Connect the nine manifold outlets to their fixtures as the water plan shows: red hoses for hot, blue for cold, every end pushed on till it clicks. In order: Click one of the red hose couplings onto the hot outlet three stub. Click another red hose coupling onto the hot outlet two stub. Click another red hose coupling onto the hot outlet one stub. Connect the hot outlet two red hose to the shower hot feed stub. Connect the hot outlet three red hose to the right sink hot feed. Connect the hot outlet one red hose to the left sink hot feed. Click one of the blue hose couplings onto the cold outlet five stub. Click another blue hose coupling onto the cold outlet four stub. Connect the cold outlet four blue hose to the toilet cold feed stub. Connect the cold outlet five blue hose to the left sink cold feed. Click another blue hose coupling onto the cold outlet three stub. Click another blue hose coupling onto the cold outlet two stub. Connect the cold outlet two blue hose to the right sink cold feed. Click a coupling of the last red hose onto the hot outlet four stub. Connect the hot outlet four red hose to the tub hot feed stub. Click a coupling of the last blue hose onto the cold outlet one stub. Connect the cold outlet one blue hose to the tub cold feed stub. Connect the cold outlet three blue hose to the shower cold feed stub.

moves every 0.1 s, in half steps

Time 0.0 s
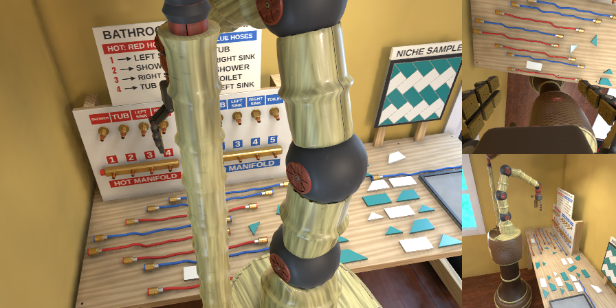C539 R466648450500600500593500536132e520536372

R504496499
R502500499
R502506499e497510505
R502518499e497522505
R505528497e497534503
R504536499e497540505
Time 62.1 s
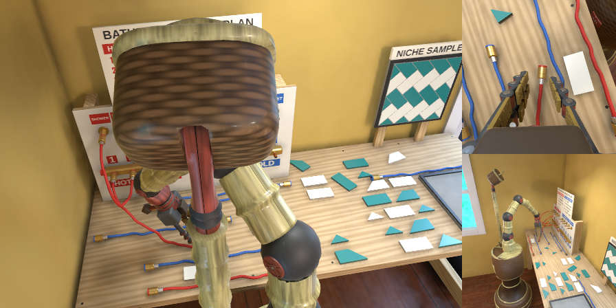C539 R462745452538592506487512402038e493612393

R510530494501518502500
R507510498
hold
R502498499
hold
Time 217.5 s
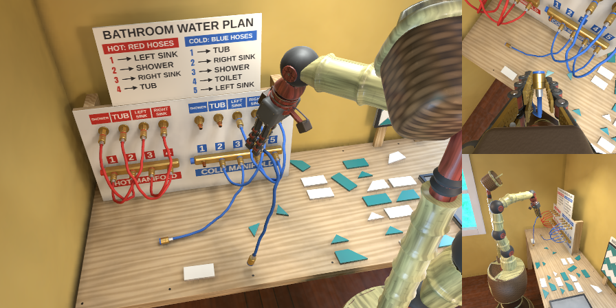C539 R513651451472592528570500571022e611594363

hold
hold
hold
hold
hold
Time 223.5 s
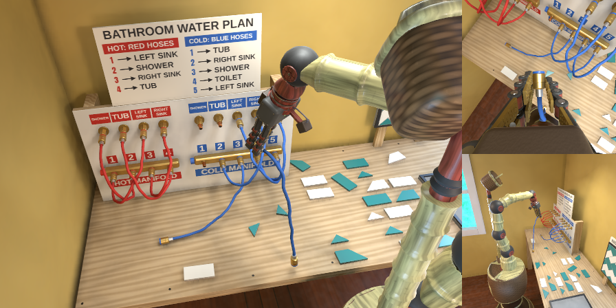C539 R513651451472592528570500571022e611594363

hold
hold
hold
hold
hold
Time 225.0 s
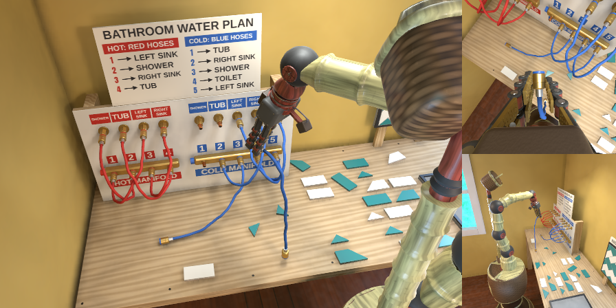C539 R513651451472592528570500571022e611594363

hold
hold
hold
hold
hold
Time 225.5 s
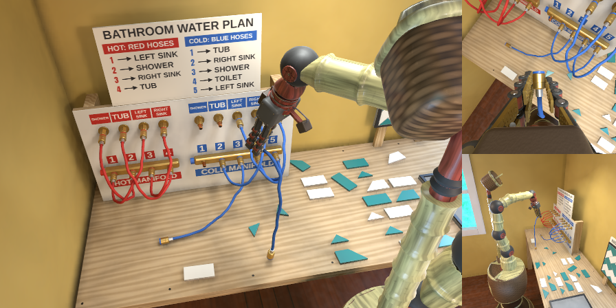C539 R513651451472592528570500571022e611594363

hold
hold
hold
hold
hold
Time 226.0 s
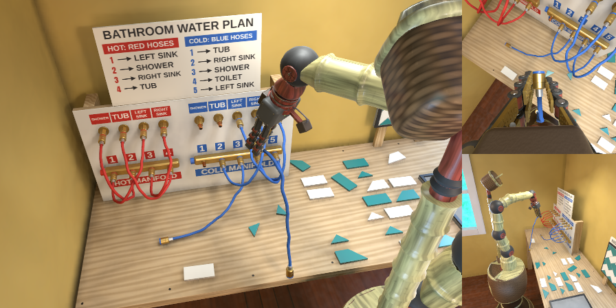C539 R513651451472592528570500571022e611594363

hold
hold
hold
hold
hold
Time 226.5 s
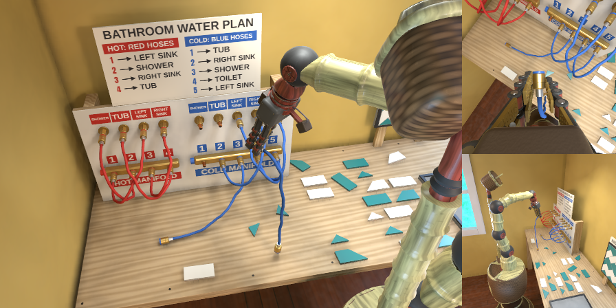C539 R513651451472592528570500571022e611594363

hold
hold
hold
hold
hold
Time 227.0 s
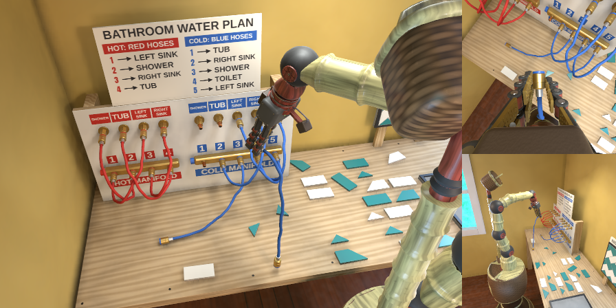C539 R513651451472592528570500571022e611594363

hold
hold
hold
hold
hold
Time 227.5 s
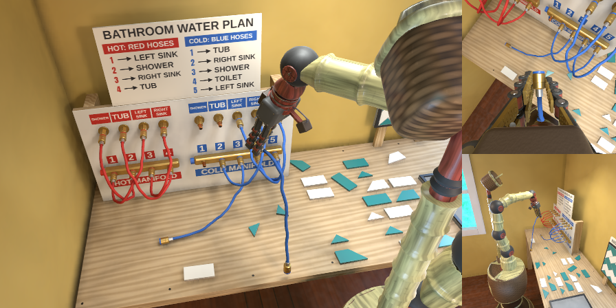C539 R513651451472592528570500571022e611594363

R496516507
R487536519498502499500
R473564534498506501500
R461576548497508503500
R454590558496512507500e438498554
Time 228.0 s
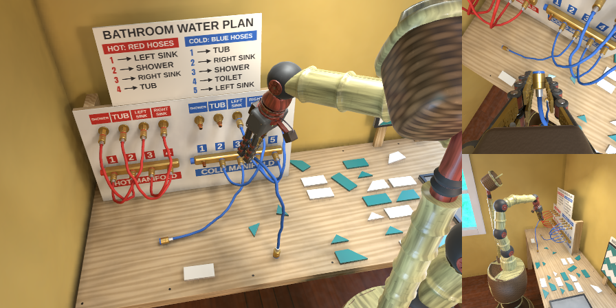C539 R506665460473592527573502568022e604594369

R448592565494518509500
R445594570493522511500
R444594572493524513500
R444594574494528515500
R444592574494530517500
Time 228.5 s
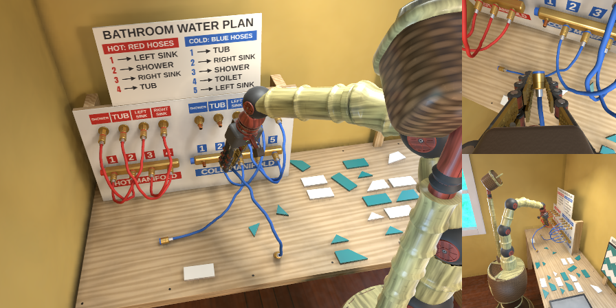C539 R492688476470592526584512553022e586597387

R444594572494532517500
R444594572493532519500
R445596570495532519500
R446594566497532520500
R452580558498528516500
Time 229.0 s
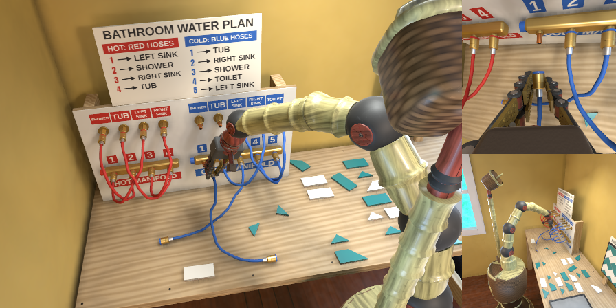C539 R476715497465589530593528524022e568607406

R461562548498522514500
R476534537499514510500
R489514526500508506500
R496498514
hold
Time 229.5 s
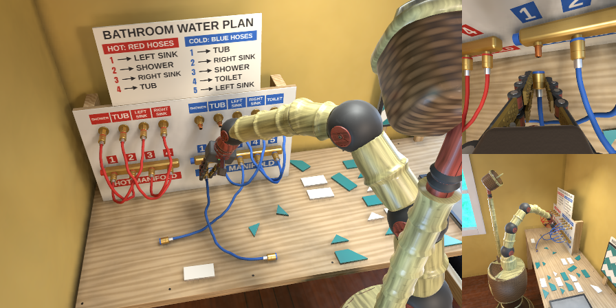C539 R471723504463587532593534516022e561614413

hold
R502496499
hold
R502496507
R503494521502500501500
R501494529
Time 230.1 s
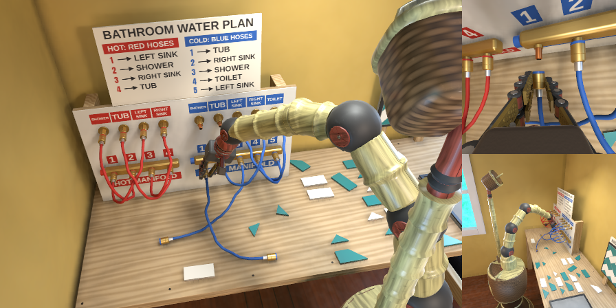C539 R471723506463587533593534516022e561614415

R499496527
R499496520
R500494515
R501494511
R502496509
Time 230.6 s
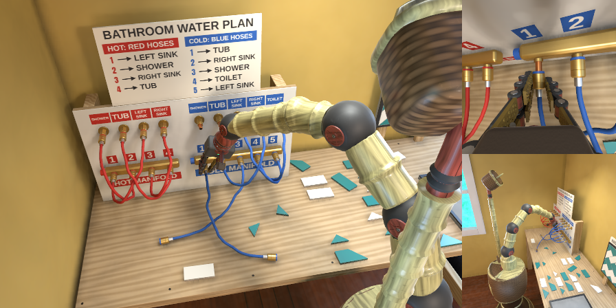C539 R470722511463587533593534516022e560616418

hold
R501496502
hold
hold
R501496502
R502496507
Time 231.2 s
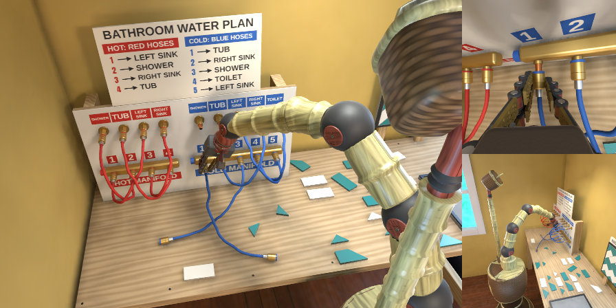C539 R470723512463587533593533516022e559617418

R501496511
R500496515
R500496516
R500496516
R500496515
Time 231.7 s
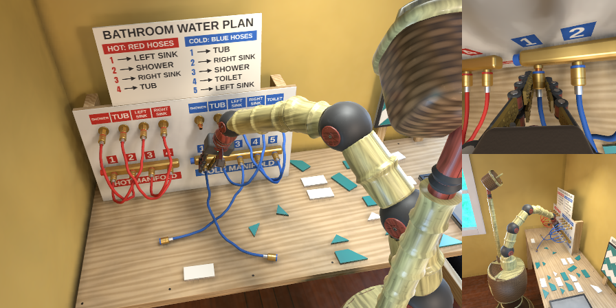C539 R470723514463587532593533516022e558618420

R499496518
R498496522
R497496526
R498496524
R502496499502500501500
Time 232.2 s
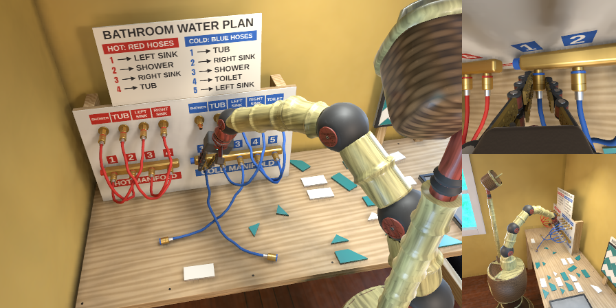C539 R469723516463588531593533516022e558620422

hold
hold
R505496495502500501500
hold
hold
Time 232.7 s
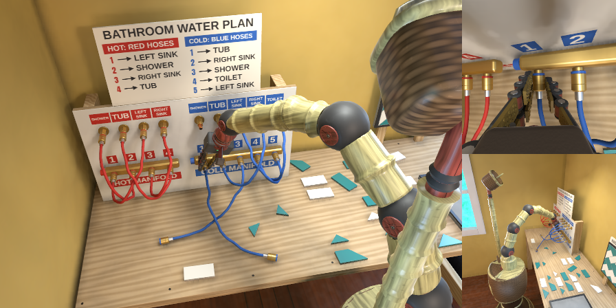C539 R469723517463587532593534516022e558619421

R503494497
hold
hold
hold
R503494497500500500516
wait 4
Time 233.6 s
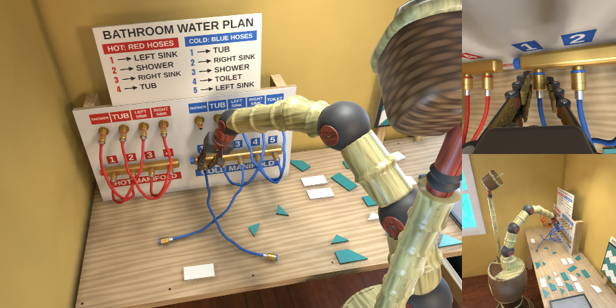C539 R470722516463587532593533516031e558618421

hold
hold
hold
R505494497
R513478491501500502500
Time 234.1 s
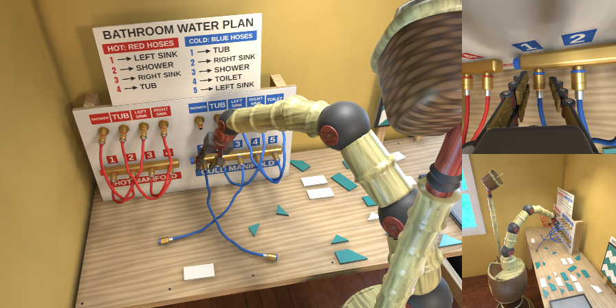C539 R469722516463587532593533516038e558619421

R520458478501504502500
R524446457501520498500
R523448434499540496500
R522470415500552494500
R524494407498556493500
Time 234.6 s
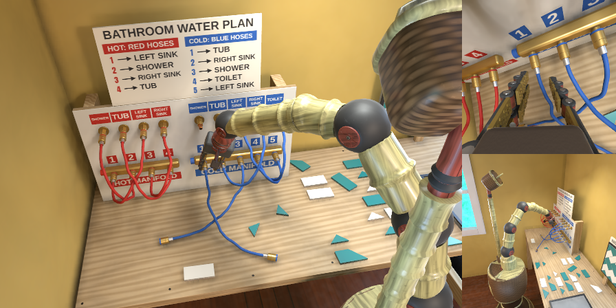C539 R475713501475587541594532490038e563610408

R532518401496560493500
R543532398496566493500
R555544392496570493500
R565550393494574492500
R572554397493574494500
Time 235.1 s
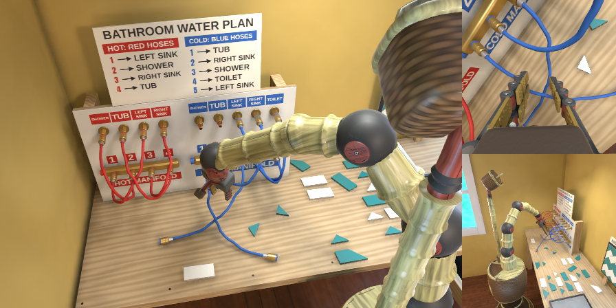C539 R487722476505590544574526438038e561609397

R578556400491574494500
R580556405491574494500
R582556408491576496500
R581556411490576497500
R580556413488574497500
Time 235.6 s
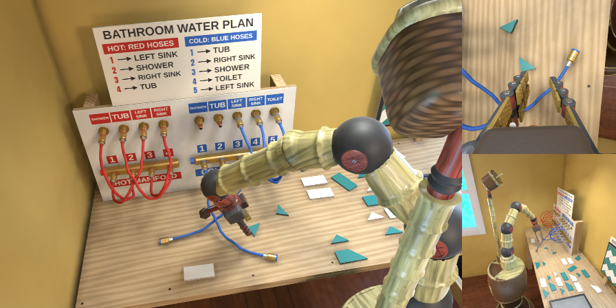C539 R506737452531592526522519404038e559611394

R575554424488572499500
R563552440490562499500
R547546461494548500500
R531536477496534501500
R519524490496520501500
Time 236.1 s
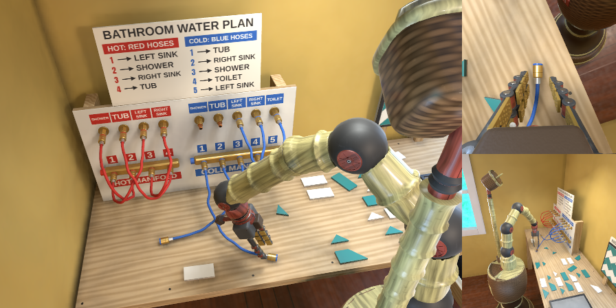C539 R518749441537593505479514403038e558613397

R509510496
R505502497498502499500
hold
hold
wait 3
R502496501
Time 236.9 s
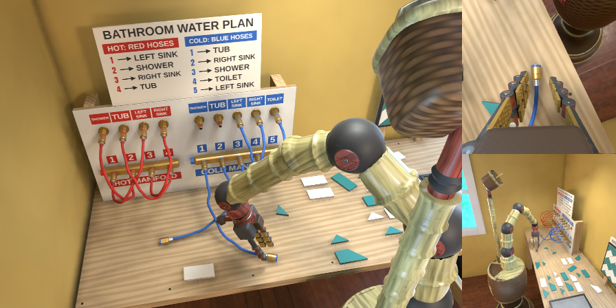C539 R518750441538593503477512403038e557614398

hold
R502496501
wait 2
R508506502501502498500
R515516504
R519524505499502498500
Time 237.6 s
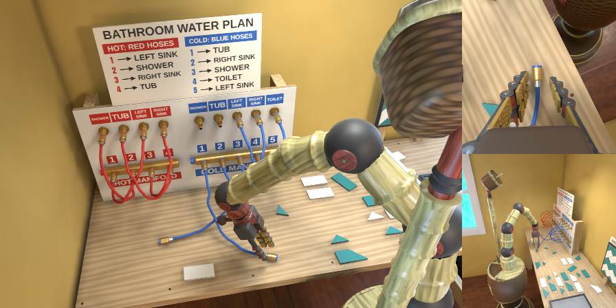C539 R519752442539592503477513404038e557615399

R517522505499502498500
R516522502
R514522502
R513518499
R511514499
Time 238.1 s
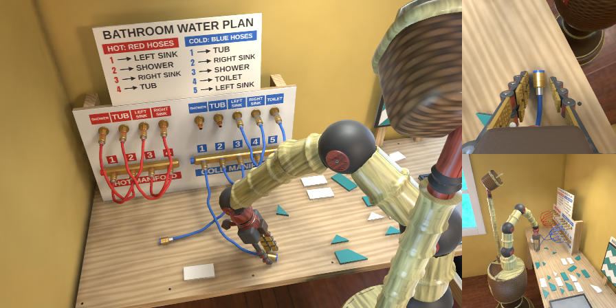C539 R523758443540592502476512404038e555618401

R508508500
R506504500500500500462
Re518538488
hold
hold
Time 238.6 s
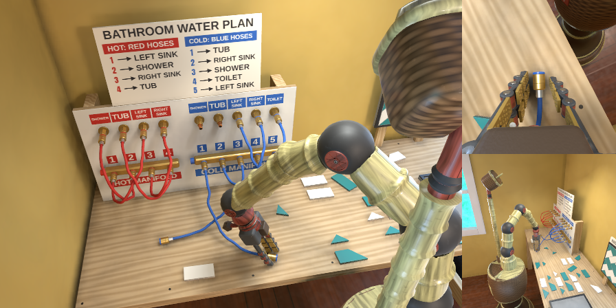C539 R523759443540592501476512404037e554618402

hold
hold
hold
hold
Re518536488
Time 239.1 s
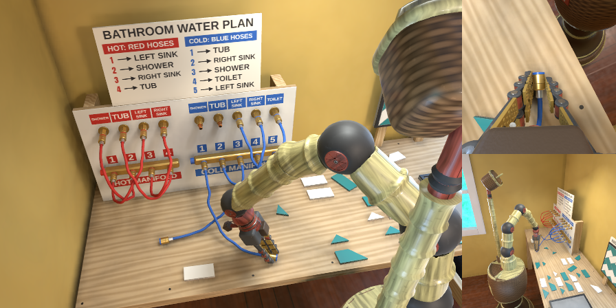C539 R523760443540592502476512404022e554618402

hold
hold
R493478504500490500500
R481456510500476500500
R465428522498460499500
R456414534496450499500
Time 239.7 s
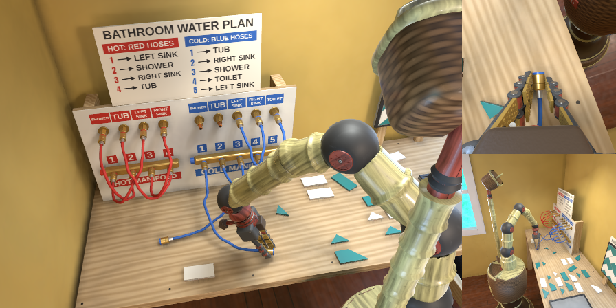C539 R520752445539592507491512401022e556615399

R446400550496440499500
R444396558496434499500
R442392564496430499500
R444394566496430499500
R447394571497432497500
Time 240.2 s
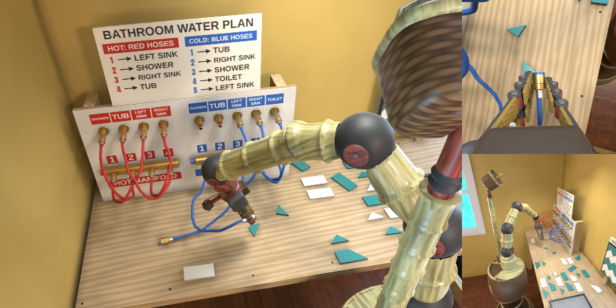C539 R505727460531592524546507412022e561609396

R450396574499432498500
R453396579499430498500
R459398580499430498500
R463400586499430498500
R469402589499430496500
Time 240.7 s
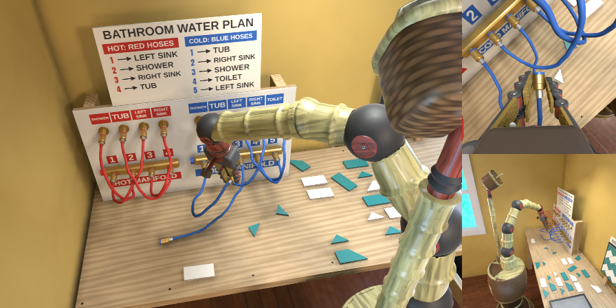C539 R493702480514592535589504454022e565606397

R472404594499430496500
R477410595501432496500
R483426589501442496500
R489444574502452499500
R493466552502468499500
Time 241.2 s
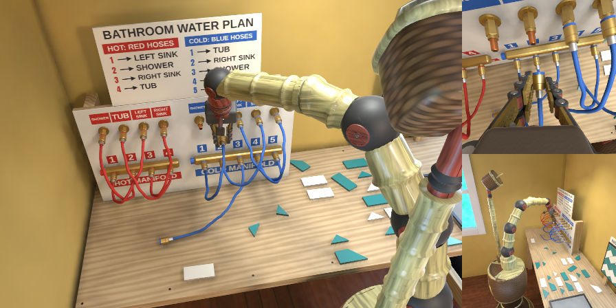C539 R487682503498593537600500506022e565606405

R498480532502480499500
R501490513502490501500
Re494530509
Re492528506
Re489530510
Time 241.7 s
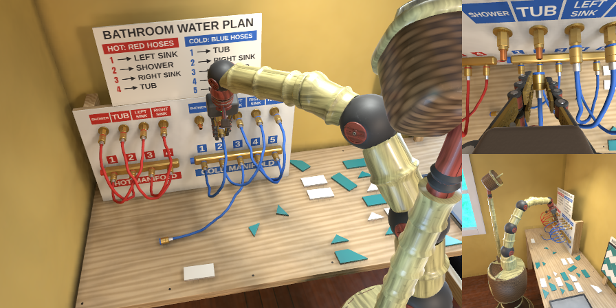C539 R486680507494592538599500516022e565607407

Re489530512
R502498501
hold
R503496511498500499500
R504496524498498499500
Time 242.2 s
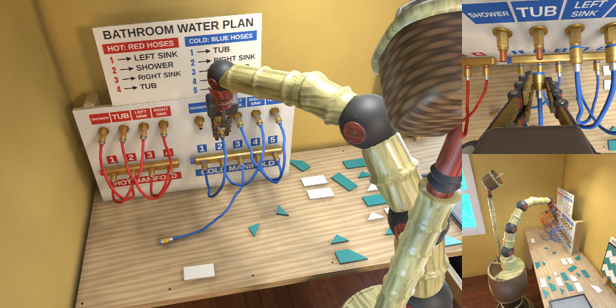C539 R486680508494592538599500516022e565607408

R503496530
R500496525
R500494516
R501494513
R502496509
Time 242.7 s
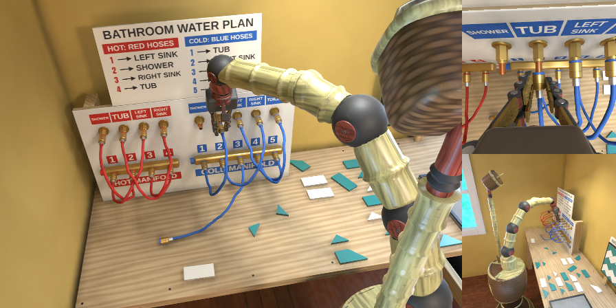C539 R486680514494593537599500516022e562610412

R502498507
R503496505
hold
R502496501
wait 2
R501496502
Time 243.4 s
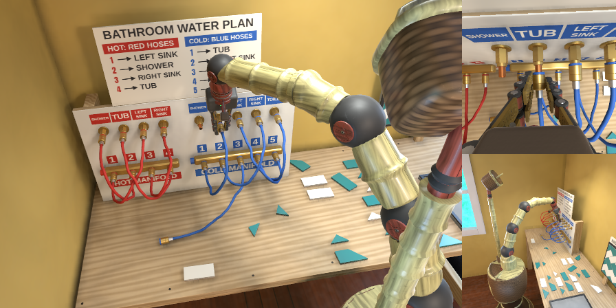C539 R486680515494593537599500516022e562610413

R500496506
R501496511
R500496515
R500496516
R500496515
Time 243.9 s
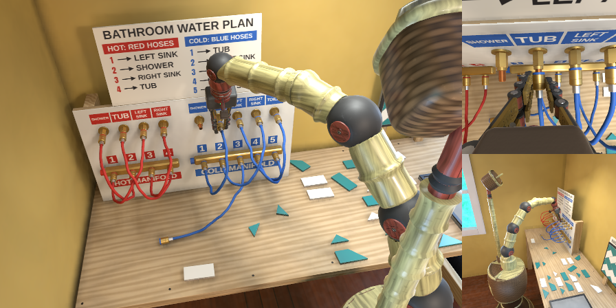C539 R485680517495593536599499516022e561612415

R500498516
R499498520
R498498522
R498498524
R502498501500500500500
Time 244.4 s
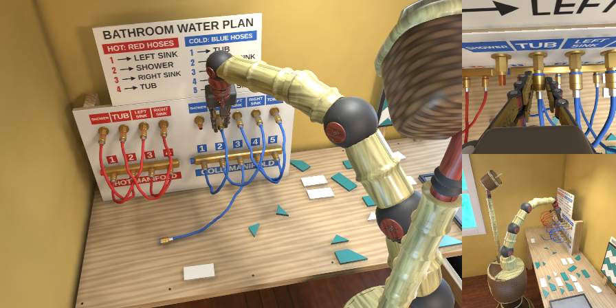C539 R485680519495593535599500516022e559614418

R503496497504500501500
hold
hold
R505496497500500500500
hold
R505496497500500500516
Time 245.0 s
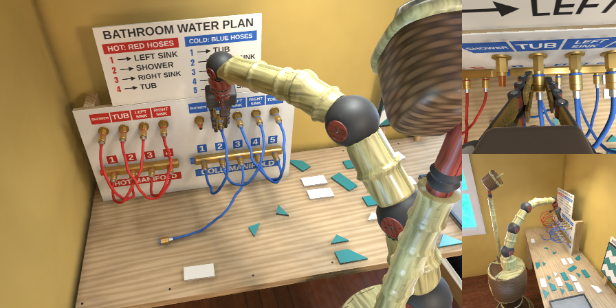C539 R485680519494593536599500516022e560612416

hold
R505496497502500501500
hold
hold
hold
hold
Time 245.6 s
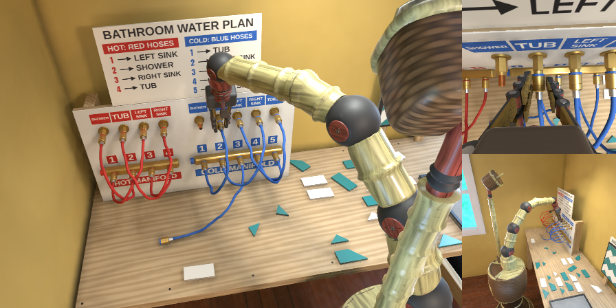C539 R485680519494593537599500516029e561612415

hold
hold
R502482492
R504464485
R490456468500488500500
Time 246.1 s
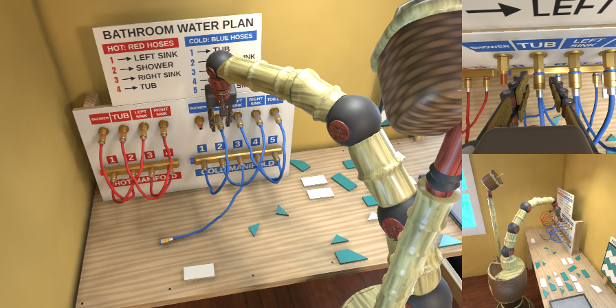C539 R485677518494593537599500516038e561611415

R465466452500470500500
R440498435500458500500
R426532427500456500500
R426562425500456500500
R434574427501456502500
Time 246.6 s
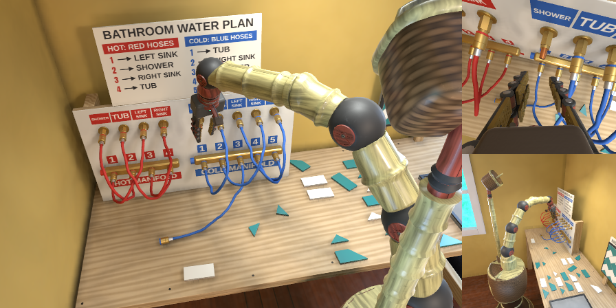C539 R470680503483593534588499547038e560609408

R450588429501458502500
R462592430499458502500
R468600432499458502500
R473604435499456502500
R476606434499456502500
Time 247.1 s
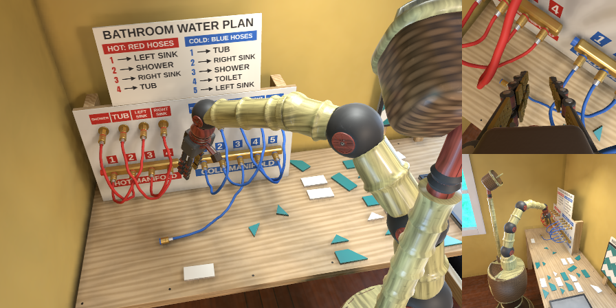C539 R459705486471592526565499576038e558611405

R476604432499454502500
R473600429499452502500
R467598427500450500500
R458596431498452499500
R451594436498456499500
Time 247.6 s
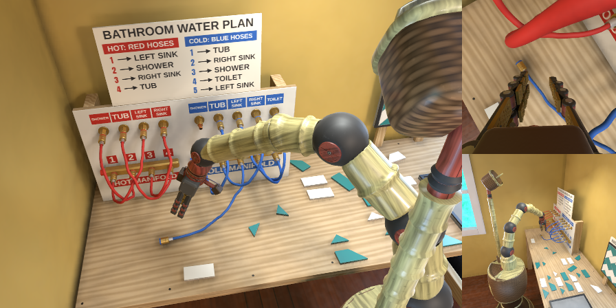C539 R450731468464592512529499596038e551617406

R450584452499464502500
R457572466499476502500
R473554485499486502500
R485534494
R494514498
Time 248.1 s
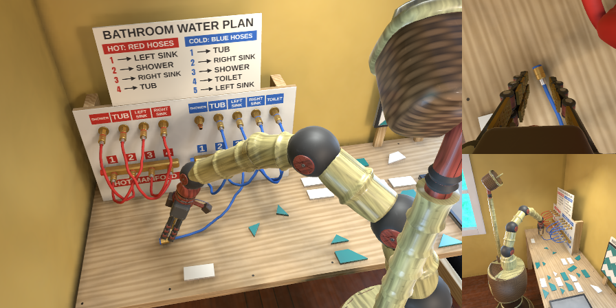C539 R440748461462592504510499600038e541627409

hold
hold
hold
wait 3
R502496499
R503496497
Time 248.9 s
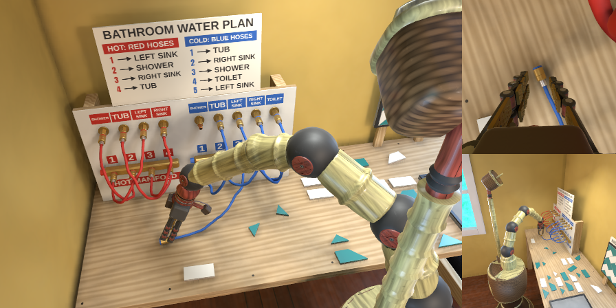C539 R439749461461592504510499600038e540627410

hold
hold
hold
R498506501500500500503
R493516502498502499500
R491524504
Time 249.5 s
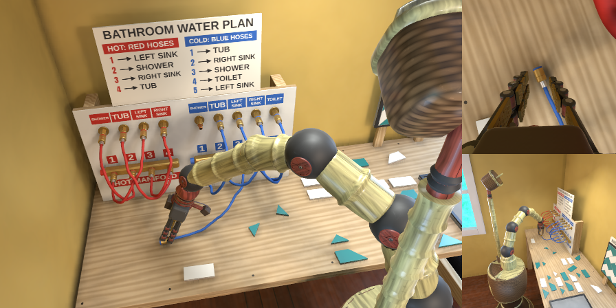C539 R439751461462592504510500599038e539629410

R491524504
R491522502
R492522500500502500500
R494518498
R496512501
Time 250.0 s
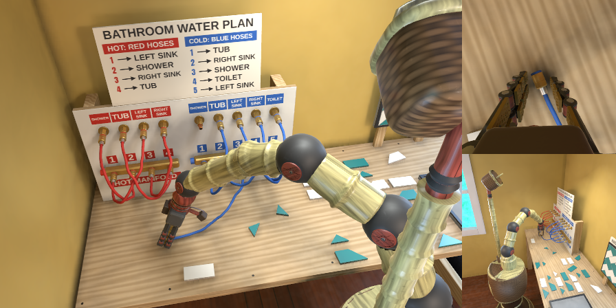C539 R436757462462593504512500599041e535633412

R500508500
R500504500500500500460
hold
hold
R502498499
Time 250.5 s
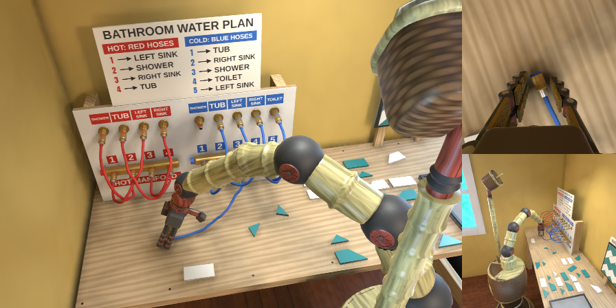C539 R435759462463593504512501599041e534635413

hold
hold
hold
hold
hold
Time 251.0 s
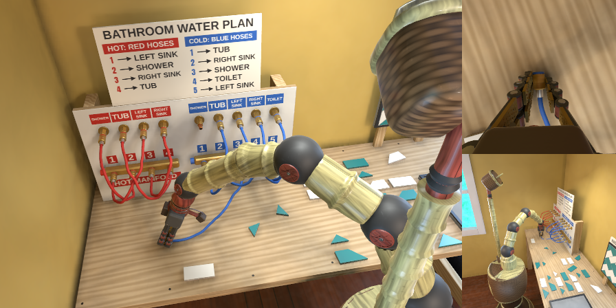C539 R435759462462593504512501599022e534635413

hold
hold
hold
R516480502501510502500
R531462506501524502500
R552434515501536502500
